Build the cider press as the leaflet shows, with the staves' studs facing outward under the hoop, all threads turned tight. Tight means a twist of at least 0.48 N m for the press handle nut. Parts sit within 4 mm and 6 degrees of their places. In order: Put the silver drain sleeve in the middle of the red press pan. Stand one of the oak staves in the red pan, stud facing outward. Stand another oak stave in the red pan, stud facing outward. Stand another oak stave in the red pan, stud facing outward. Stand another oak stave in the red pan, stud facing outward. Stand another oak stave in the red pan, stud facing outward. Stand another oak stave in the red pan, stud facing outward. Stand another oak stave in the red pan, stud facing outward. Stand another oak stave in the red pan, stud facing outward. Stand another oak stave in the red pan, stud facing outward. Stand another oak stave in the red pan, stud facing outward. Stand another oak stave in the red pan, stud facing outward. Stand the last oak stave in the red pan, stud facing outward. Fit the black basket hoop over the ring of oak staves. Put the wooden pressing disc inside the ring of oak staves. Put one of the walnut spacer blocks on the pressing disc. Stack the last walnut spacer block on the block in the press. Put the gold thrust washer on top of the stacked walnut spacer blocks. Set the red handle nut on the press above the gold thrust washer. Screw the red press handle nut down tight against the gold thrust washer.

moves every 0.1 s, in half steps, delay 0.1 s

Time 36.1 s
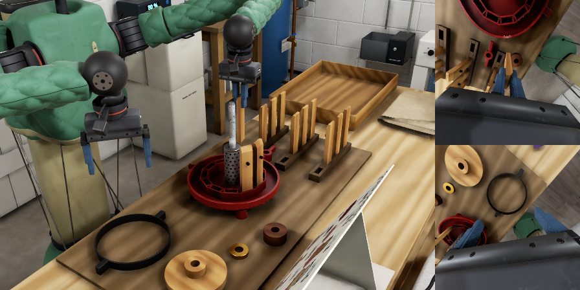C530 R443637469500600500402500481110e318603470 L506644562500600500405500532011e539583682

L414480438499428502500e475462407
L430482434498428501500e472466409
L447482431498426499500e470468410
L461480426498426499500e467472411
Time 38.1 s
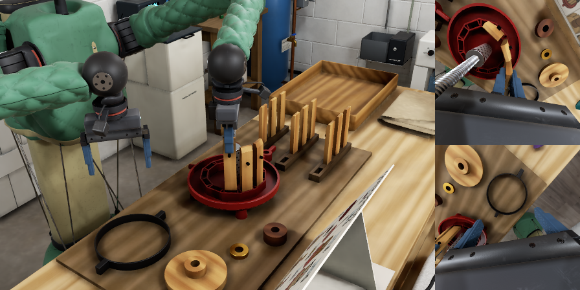C530 R443637469500600500402500481110e318602470 L502645500500600499490499401011e516571627

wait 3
L501496504
hold
hold
L499496504
hold
L499498504
L499504504
L499508504
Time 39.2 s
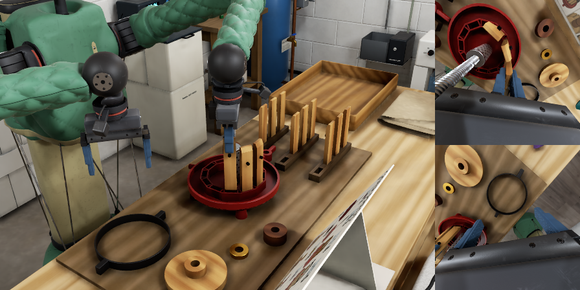C530 R443637469500600500402500481110e318602470 L502645500500600499490499401011e516571627

L501510504
L501508504
L499508504
L499508504500500500500
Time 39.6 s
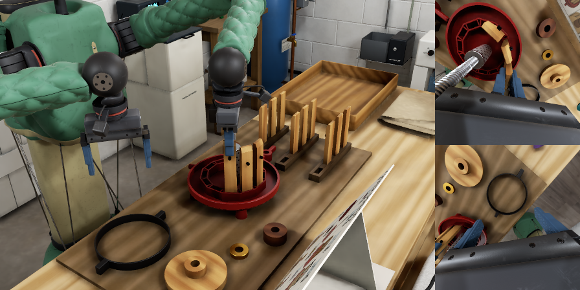C530 R443637469500600500402500481110e318602470 L503647501500600499490499401011e517573627

L499510502
L499508502
L499508504
L499508504
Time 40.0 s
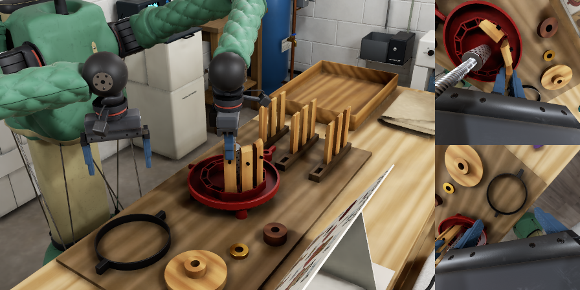C530 R443637469500600500402500481110e318602470 L502650500500600499490499401011e517574626

L501508504
L501504502
hold
L499498504
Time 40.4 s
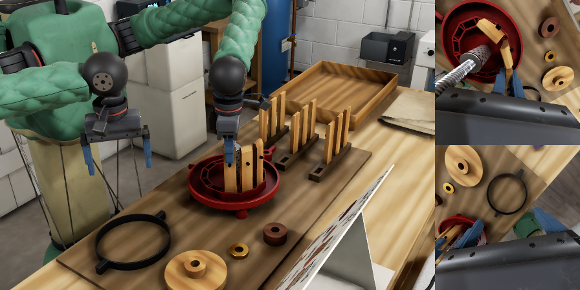C530 R443637469500600500402500481110e318602470 L503652501500600499490499401011e518575626

hold
hold
L499498502500500500516
hold
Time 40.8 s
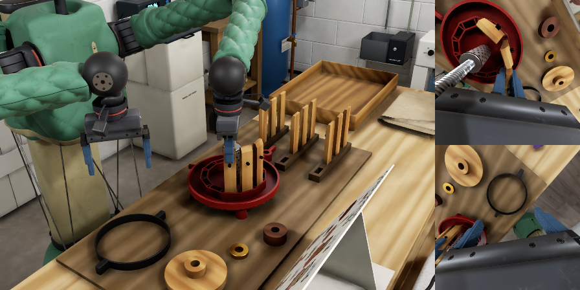C530 R443637469500600500402500481110e318602470 L502652501500600499490499401011e518575626

hold
hold
L501496504
hold
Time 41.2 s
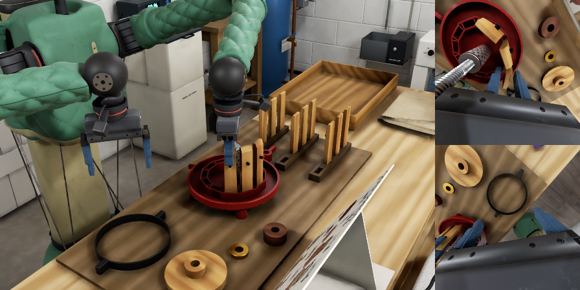C530 R443637469500600500402500481110e318602470 L502652500500600499490499401027e518575626

L499486504
L499468504e490500485
L503448505500502500500e489492488
L506438508500506500500e491492489
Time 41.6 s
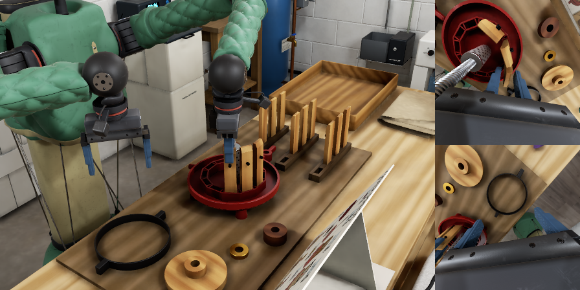C530 R443637469500600500402500481110e318603470 L503648501500600499489499401027e517572627

L524446519500520500500e504502501
L550466535500540500500e520518518
L573486550500558500503e533532530
L584496562502572501500e540540541
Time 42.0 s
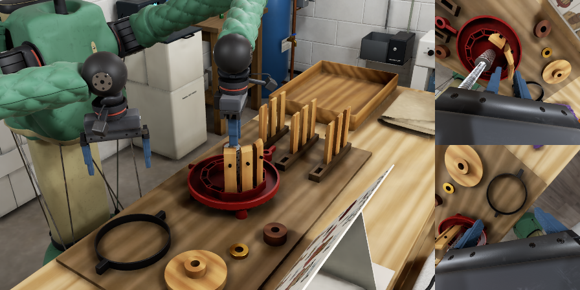C530 R443637469500600500402500481110e318603470 L510639505500600500469500405027e521572634

L584500570502578501500e542542548
L576502574500578500500e539538551
L575502578500580500500e538538557
L570504581500580500500e535538558
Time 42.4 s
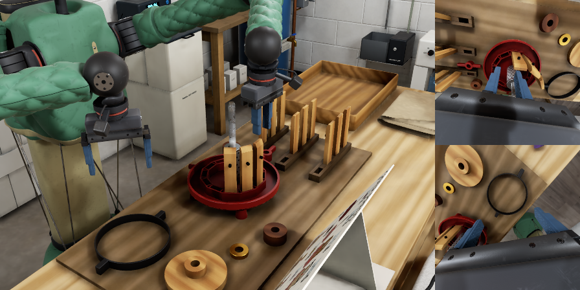C530 R443637469500600500402500481110e318603470 L525640517500600500428500430030e528577645

L565510585500580500500e535540560
L558510588500578500500e532538563
L556510595500580500500e530538569
L549510595502578499500e526536570
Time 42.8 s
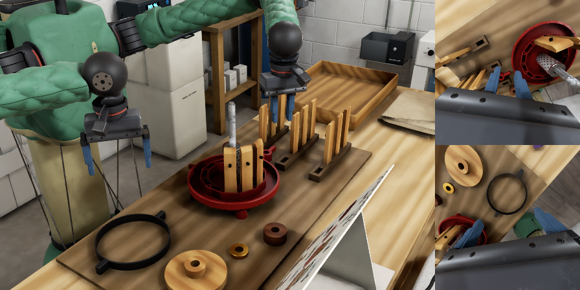C530 R443637469500600500402500481110e318603470 L541642537499600500401499489030e537584667

L544510598502576499500e523536573
L536508598500574500500e518532574
L529512587500566500500e514532567
L518516566500548500500e510528545
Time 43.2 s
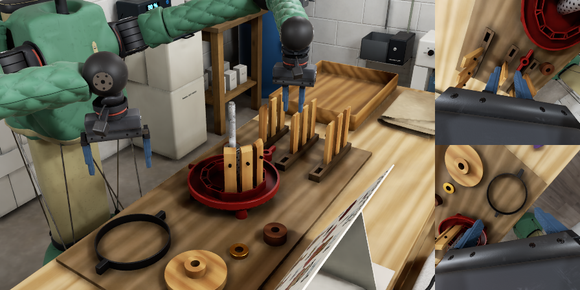C530 R443637469500600500402500481110e318603470 L550645557500600500410500543030e541590686

L509520540502528501500
L505524518502512501500
L500520506500504500500
hold
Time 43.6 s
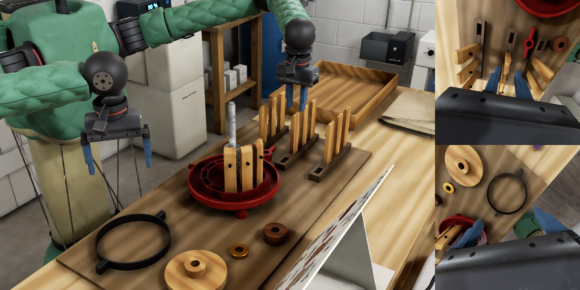C530 R443637469500600500402500481110e318603470 L552649564500600500419500559030e542593691

hold
hold
hold
hold
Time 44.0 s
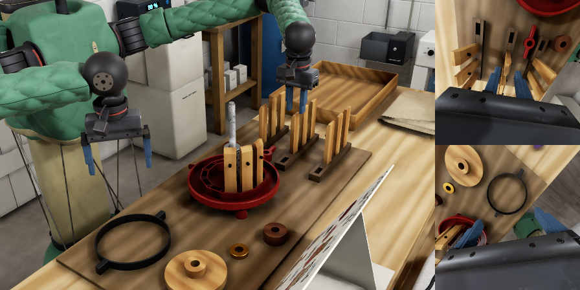C530 R443637469500600500402500481110e318603470 L552650564500600500419500559030e542593691

L498498499
L498498499
hold
hold
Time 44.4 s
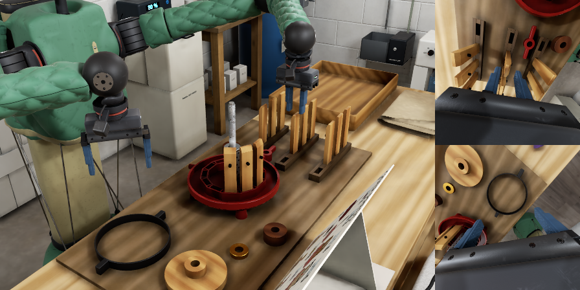C530 R443637469500600500402500481110e318603470 L552650564500600500419500559030e542593691

L499508502
L499518502
L499532502
L499538502
L499534502e504516480
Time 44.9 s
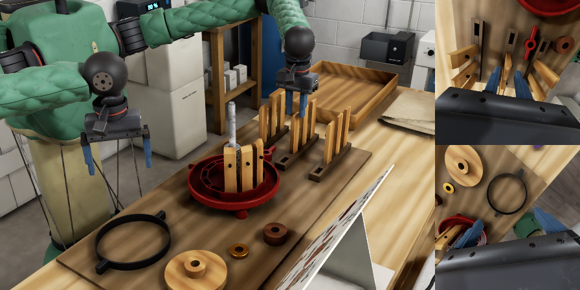C530 R443637469500600500402500481110e318603470 L552654564500600500419500559030e543595691

L499524502500500500470
L498510501
hold
hold
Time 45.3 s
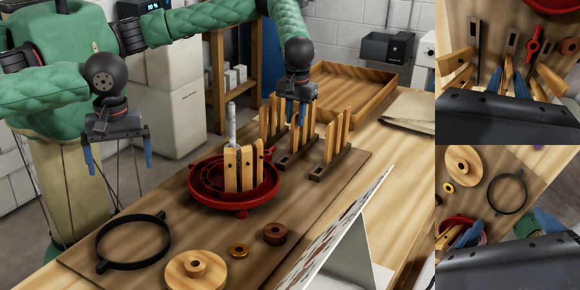C530 R443637469500600500402500481110e318603470 L552661564500600500419500559016e543597690

L499494504
L499478504
L495456503
L485424502500496500500e494474486
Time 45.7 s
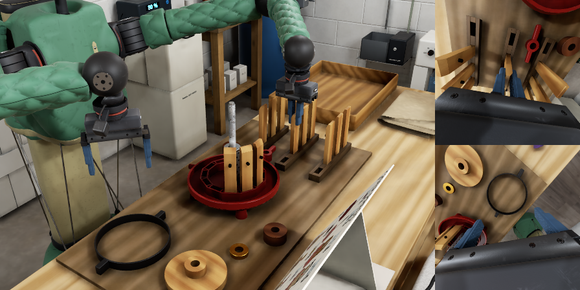C530 R443637469500600500402500481110e318603470 L552659564500600500419500559011e543597691

L467404505500488500500e489460487
L434406506500476500500e488458490
L400430507500466500500e489464487
L382444499500456500500e488462478
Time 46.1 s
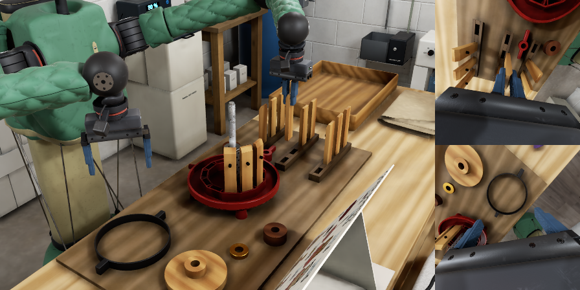C530 R443637469500600500402500481110e318603470 L542641565500600500412500548011e540586692

L376454491499450502500e486460463
L383460479499448502500e485460452
L390460468499446502500e482458441
L404462458499448502500e479460429
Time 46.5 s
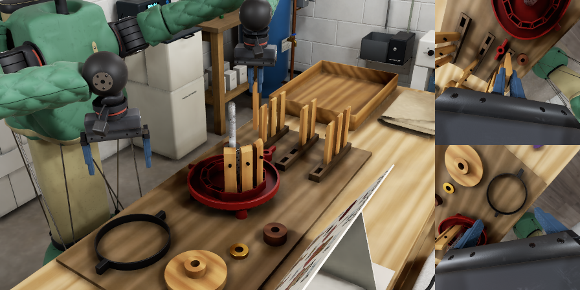C530 R443637469500600500402500481110e318603470 L520632562500600500402500519011e538579688

L415460448500448500500e475458420
L427458435500446500500e470458410
L436458425500446500500e465458405
L450462415498448501500e462466400
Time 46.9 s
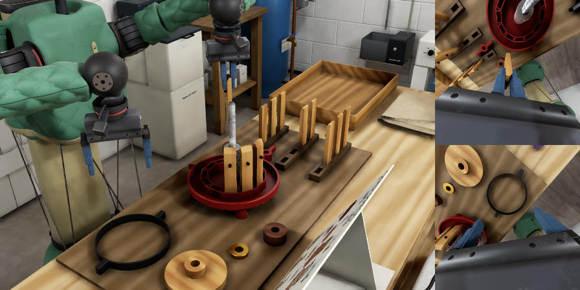C530 R443637469500600500402500481110e318603470 L502624551500600501402500480011e532568674

L459460403498446499500e456468392
L474470395498448499500e454478387
L485484387498448499500e451490380
L494516390498454499500e459510384
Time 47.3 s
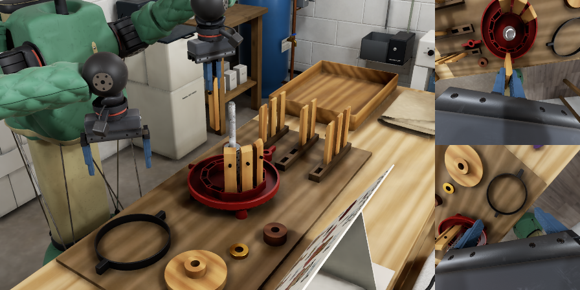C530 R443637469500600500402500481110e318603470 L493617530500600501417500444011e522560654

L502550399498460499500e468532387
L508582421498470499500e481546407
L508596444498478499500e491556423
L506590471498488499500e500554448
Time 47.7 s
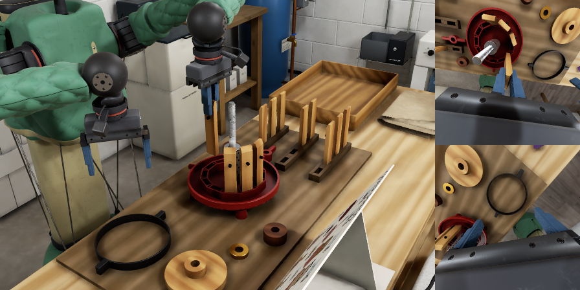C530 R443637469500600500402500481110e318602470 L492627509500600501437500422011e515562634

L503572490e506546464
L502550501
L499526502
L499512502
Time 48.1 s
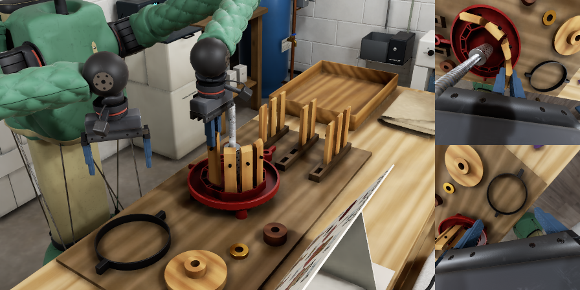C530 R443637469500600500402500481110e318602470 L493643504500600500441500419011e516569629

hold
hold
hold
hold
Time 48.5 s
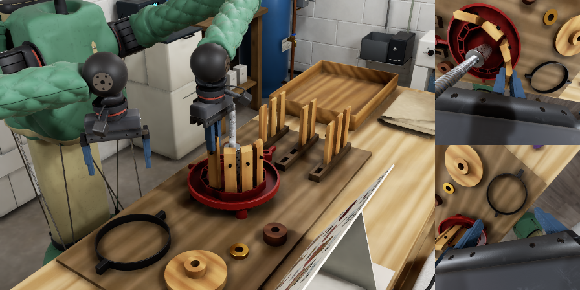C530 R443637469500600500402500481110e318602470 L493645504500600500441500419011e516570628

hold
L501496504
L500494506
hold
L501496504
hold
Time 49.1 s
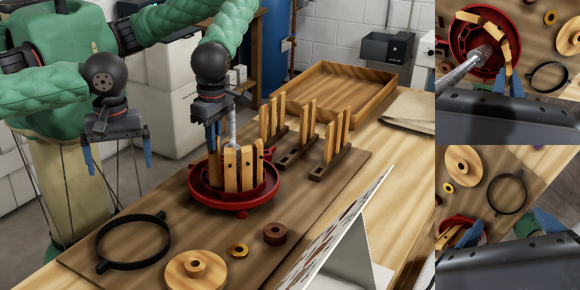C530 R443637469500600500402500481110e318602470 L493644504500600500441500419011e517570629

hold
L499498502
L499504502500498500500
L501508502
L501508502
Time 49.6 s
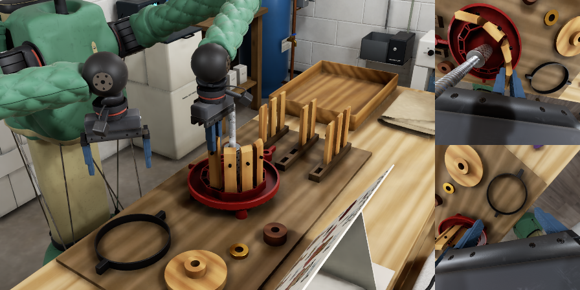C530 R443637469500600500402500481110e318602470 L493646504500600500442500419011e517571628

L501508502
L499508504
L499510504
L499508504
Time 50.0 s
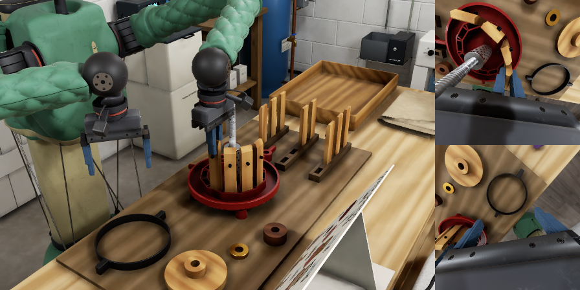C530 R443637469500600500402500481110e318602470 L493648504500600500442500419011e517572628

L499510504
L499508504
L499508502e495516482
L501508502e495514482
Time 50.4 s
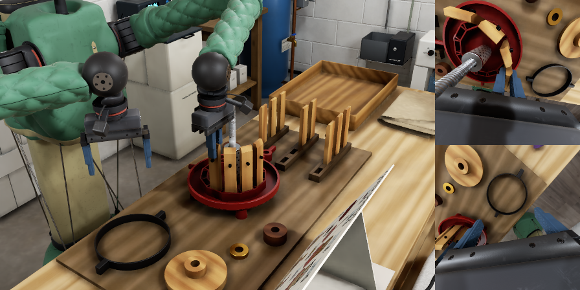C530 R443637469500600500402500481110e318602470 L493651504500600500442500419011e518573627

L501506504
hold
L499498504
hold
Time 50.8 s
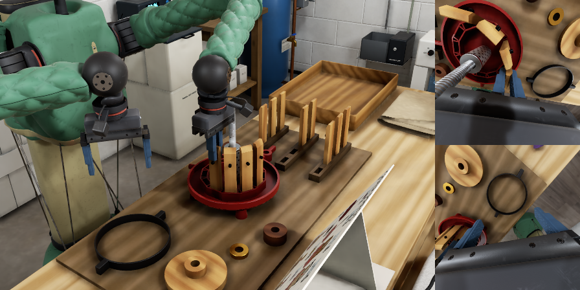C530 R443637469500600500402500481110e318602470 L493652504500600500442500419011e518573628

hold
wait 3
L499500502
hold
hold
